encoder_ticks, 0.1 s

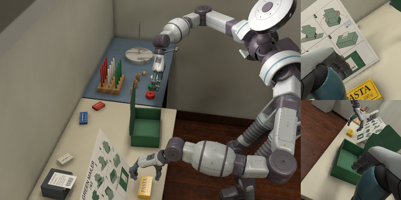R joints 93 72 -76 117 101 -50 -30, 606 -243 979, 3 7 -100, 39 92 8, 119, tips 21 -14 152, 30 130 153, 6 130 155. L joints 69 61 -48 96 63 -54 12, 779 397 887, 2 -1 -100, -96 28 -3, 82, tips 21 -7 153, 30 -110 155, 6 -110 155. Torso joints 467. Base. Camera 1010 1578 2243, -16 -79 -60, -99 17 3
3108,2872,1188,3384,3196,1479,1709,119,21,-14,152,30,130,153,6,130,155,2830,2746,1497,3136,2761,1438,2187,82,21,-7,153,30,-110,155,6,-110,155,467,0,0,2048

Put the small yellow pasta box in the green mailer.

3108,2871,1188,3384,3196,1479,1709,119,21,-14,152,29,130,153,6,130,155,2825,2741,1495,3129,2758,1446,2184,82,21,-6,153,30,-110,155,6,-109,155,467,0,0,2048
